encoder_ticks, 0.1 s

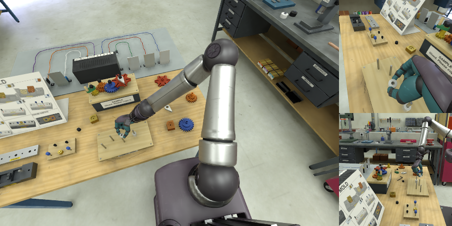R joints 14 62 50 114 62 1 -95, 373 328 117, -38 29 -88, 61 79 0, 8, tips 16 30 124, 16 61 125, 7 45 63, -10 43 56, -22 41 51. Torso joints 765. Base. Camera 11 143 837, 53 -9 -85, -17 -99 0
2206,2756,2613,3348,2748,2058,971,8,16,30,124,16,61,125,7,45,63,-10,43,56,-22,41,51,765,0,0,2048

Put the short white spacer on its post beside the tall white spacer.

2178,2769,2602,3324,2747,2058,974,0,17,43,120,18,48,121,7,45,62,-10,44,56,-21,41,51,765,0,0,2048
